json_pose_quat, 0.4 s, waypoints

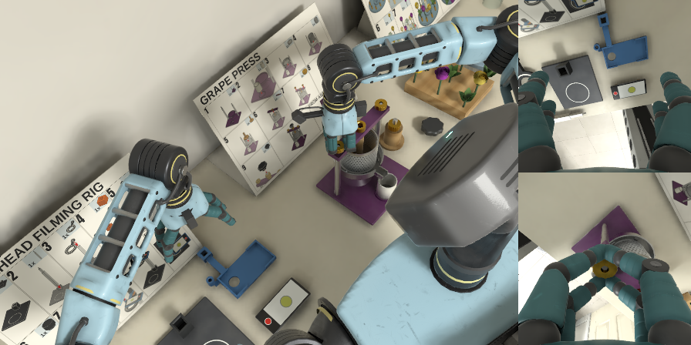R 432 -96 209, 0 0 -100, 90 -43 0, 0, tips 19 -3 130, 19 4 129, -19 5 130, -19 -4 129. L 401 255 253, 0 0 -100, 0 -100 0, 112, tips 19 66 131, 19 -66 131, -19 -66 131, -19 66 131. Base. Camera -52 271 1014, 53 -20 -82, -51 -85 -13
{"right": {"position": [0.432, -0.096, 0.209], "rotation": [0.000, -0.846, -0.533, 0.001], "gripper": 0.000, "thumb": [0.019, -0.003, 0.130], "index": [0.019, 0.004, 0.129], "middle": [-0.019, 0.005, 0.130], "ring": [-0.019, -0.004, 0.129]}, "left": {"position": [0.401, 0.255, 0.253], "rotation": [0.000, 1.000, 0.000, -0.001], "gripper": 0.112, "thumb": [0.019, 0.066, 0.131], "index": [0.019, -0.066, 0.131], "middle": [-0.019, -0.066, 0.131], "ring": [-0.019, 0.066, 0.131]}, "base": [0.000, 0.000, 0.000]}

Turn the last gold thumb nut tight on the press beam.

{"right": {"position": [0.431, -0.096, 0.209], "rotation": [0.000, -1.000, -0.028, 0.000], "thumb": [0.019, 0.005, 0.126], "index": [0.019, -0.008, 0.124], "middle": [-0.019, -0.008, 0.123], "ring": [-0.019, 0.007, 0.124]}}
